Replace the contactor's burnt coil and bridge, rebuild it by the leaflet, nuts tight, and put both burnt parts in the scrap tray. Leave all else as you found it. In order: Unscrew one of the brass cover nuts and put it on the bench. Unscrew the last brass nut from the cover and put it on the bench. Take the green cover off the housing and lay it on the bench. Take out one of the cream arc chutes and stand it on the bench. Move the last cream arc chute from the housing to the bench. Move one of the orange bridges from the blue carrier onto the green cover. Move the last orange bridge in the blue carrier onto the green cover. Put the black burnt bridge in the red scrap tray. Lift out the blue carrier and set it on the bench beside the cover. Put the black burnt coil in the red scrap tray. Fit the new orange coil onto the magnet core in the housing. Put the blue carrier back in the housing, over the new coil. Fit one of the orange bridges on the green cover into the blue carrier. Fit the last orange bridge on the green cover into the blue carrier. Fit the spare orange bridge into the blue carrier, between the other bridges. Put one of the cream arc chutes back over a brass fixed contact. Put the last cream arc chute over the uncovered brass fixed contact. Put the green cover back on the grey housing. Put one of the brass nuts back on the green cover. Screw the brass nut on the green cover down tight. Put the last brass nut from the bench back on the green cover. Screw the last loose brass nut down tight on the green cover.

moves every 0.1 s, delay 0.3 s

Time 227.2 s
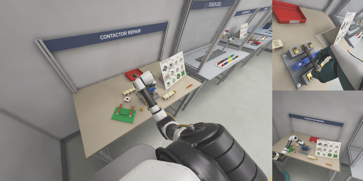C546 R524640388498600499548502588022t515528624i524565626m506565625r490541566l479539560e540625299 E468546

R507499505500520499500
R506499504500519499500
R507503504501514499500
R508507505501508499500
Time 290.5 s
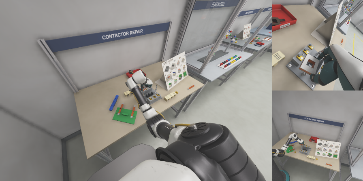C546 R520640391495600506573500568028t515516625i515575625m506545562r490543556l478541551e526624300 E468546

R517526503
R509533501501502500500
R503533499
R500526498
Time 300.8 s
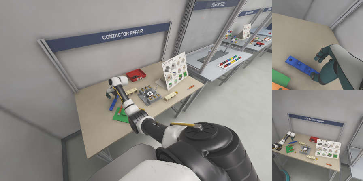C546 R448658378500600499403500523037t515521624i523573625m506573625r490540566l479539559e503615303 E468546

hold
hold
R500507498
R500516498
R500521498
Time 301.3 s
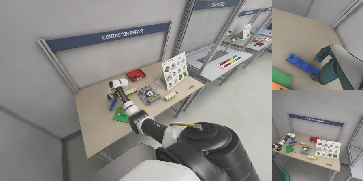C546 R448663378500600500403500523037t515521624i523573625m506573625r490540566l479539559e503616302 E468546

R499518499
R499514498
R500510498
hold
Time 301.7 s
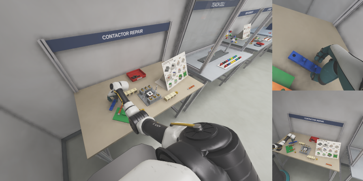C546 R448669378500600500403500523037t515521624i523573625m506573625r490540566l479539559e503616302 E468546

R500500499
hold
hold
Rt500505500i500496500m500496500
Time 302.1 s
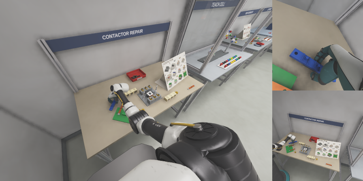C546 R448673378500600500403500523037t515521624i523573625m506573625r490540566l479539559e503615302 E468546

hold
Ri500496500m500496500
Rt500504500i500496500m500496500
Ri500496500m500496500
Rt500503500i500496500m500496500
Rt500499500i500496500m500496500
Rt500504499i500498499m500499499
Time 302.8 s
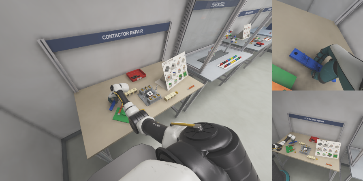C546 R448673378500600500403500523026t515527624i523567625m506567625r490540566l479539559e503615302 E468546

Rt501516496i499494498m500495498r500500498l500500498
Rt502526491i499490497m500491496r500500497
Rt503527490i498488496m500488495l500500497
Rt503526490i498487496m499487495r500500497
Ri498486496m499487495r500500497l501501498
Rl501501498
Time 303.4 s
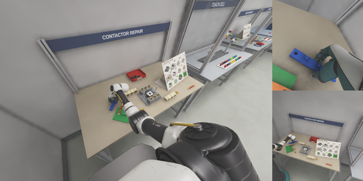C546 R448673378500600500403500523021t515529624i523565625m506565625r490540564l479539558e503615302 E468546

R500496499r500500497l500501498
R500491499
R500486499r500501497l500500498
R499481499
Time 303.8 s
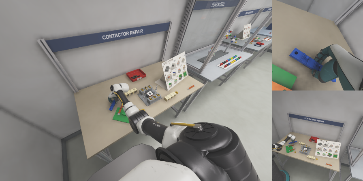C546 R448673378500600500403500523020t515530624i523565625m506565625r491540561l479540555e503615302 E468546

R499475498r499501498l500501498
R499469498
R500468498
R500473499t502525491r500502499
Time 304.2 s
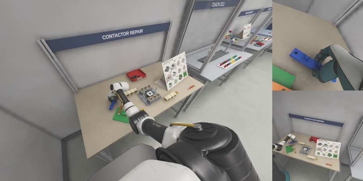C546 R448669378500600500403500523020t515530624i523565625m506565625r491541558l479540553e503616302 E468546

R500481499
R499490499
hold
hold
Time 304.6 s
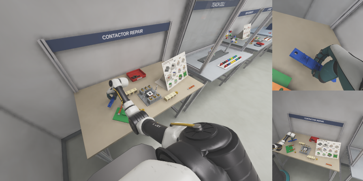C546 R448658377500600500403500523020t515530624i523565625m506565625r490542556l478542552e503616302 E468546

hold
R500485498
R501472499
R506461501
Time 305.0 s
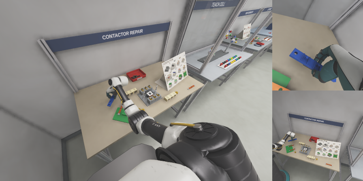C546 R447656377500600500403500523020t515530624i523565625m506565625r490543556l478542552e502615302 E468546

R513460502
R523469504500505500500
R531482506500510500500
R541493509499513500500
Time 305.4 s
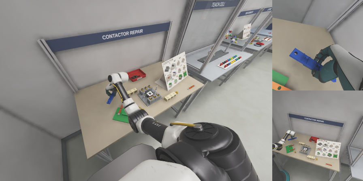C546 R449646378500600500403500523020t515530624i523565625m506565625r490543556l478542551e502615303 E468546

R548495512499514500500
R554497513500514500500
R555498513500514500500
R554498512500514500500
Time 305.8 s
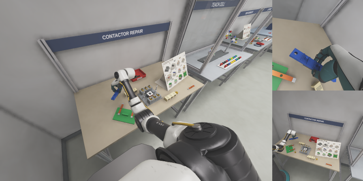C546 R463640381499600500407499536020t515530624i523565625m506565625r490543556l478542551e510617305 E468546

R554498513500514501500
R554498513500514501500
R554497513500515500500
R554497512500515500500
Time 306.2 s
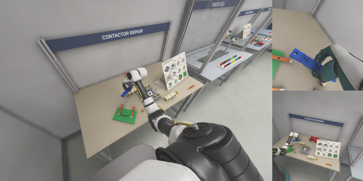C546 R484640387499600500416499554020t515530624i523565625m506565625r490543556l478542551e529620306 E468546

R554498512500514500500
R554498513500514500500
R553497513500514500500
R547497511500513500500
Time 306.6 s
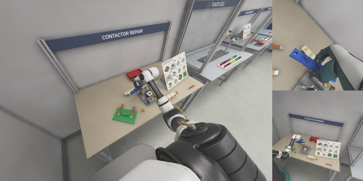C546 R506640392498600500428499570020t515530624i523565625m506565625r490543556l478542551e549618306 E468546

R540499508500512500500
R527505505500508500500
R516510503
R506508501501501500500
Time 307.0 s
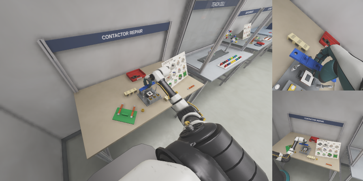C546 R526640397497600500442499582020t515530624i523565625m506565625r490543556l478542551e567611305 E468546

hold
R499498499
hold
hold
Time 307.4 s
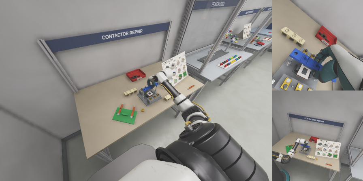C546 R532643399497600500447498585020t515530624i523565625m506565625r490543556l478542551e573609304 E468546

R500500498
R499502498
R499504498499500500500
R499504499
R500505499
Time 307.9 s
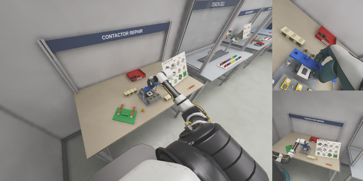C546 R533644399497600501447498585020t515530624i523565625m506565625r490543556l478542551e573609304 E468546

R500505499
R500503498
hold
hold
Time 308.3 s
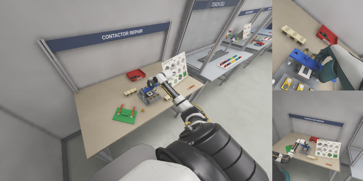C546 R533647399497600500447499585020t515530624i523565625m506565625r490543556l478542551e572610303 E468546

R499497499
hold
R499502499
R499512499
R499520499
R499524498
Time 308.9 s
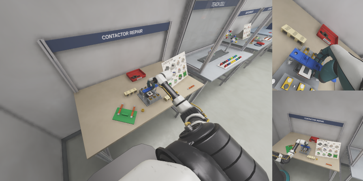C546 R533648399497600500447499585020t515530624i523565625m506565625r490543556l478542551e571610303 E468546

R500520498
R500516498
R500509499
hold
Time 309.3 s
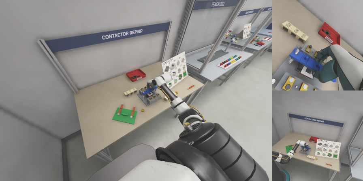C546 R532655399497600500447499585020t515530624i523565625m506565625r490543556l478542551e569613302 E468546

hold
hold
Rt501517495i499491497m500492497
Rt500504499i500498499m500498499
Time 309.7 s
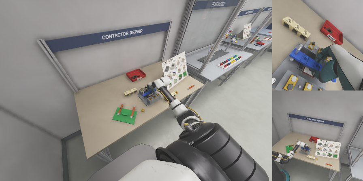C546 R533660399497600500447499585020t515530624i523565625m506565625r490543556l478542551e567615301 E468546

Rt500499500i500502500m500502500
Rt500497500i500504500m500504500
Rt500493500i500506500m500506500r500500501l500500501
Rt500493500i500506500m500506500r500498504
